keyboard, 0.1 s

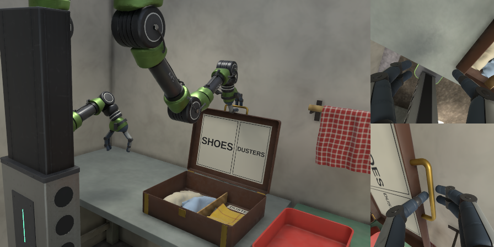R 272 269 1562, 47 58 66, 34 -82 47, 14, tips 0 -16 145, 12 15 146, -12 15 147. L -298 489 1486, 0 100 0, 98 0 -19, 80, tips 0 49 145, 12 -48 146, -12 -48 146. Base. Camera 1532, 1 23 97, 100 -5 0

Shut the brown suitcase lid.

R> x9 thumb 0 2 0 index 0 -1 0 middle 0 -1 0
